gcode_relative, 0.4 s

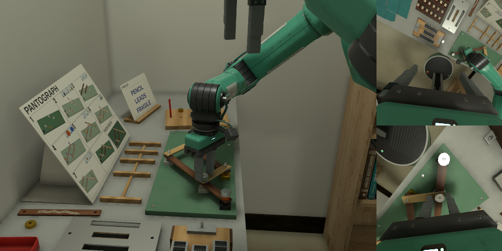R 498 -136 849, 1 0 -100, 80 60 1, 35. L 493 74 1237, 0 0 -100, 0 -100 0, 110. Base. Camera 723 699 1361, -20 -90 -40, -98 21 0

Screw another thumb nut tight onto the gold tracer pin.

T1 G91 G1 X-5.7 Y-36.9 Z20.4 A0.0 B0.1 C5.4 S34.6
T2 G91 G1 X0.0 Y0.3 Z0.0
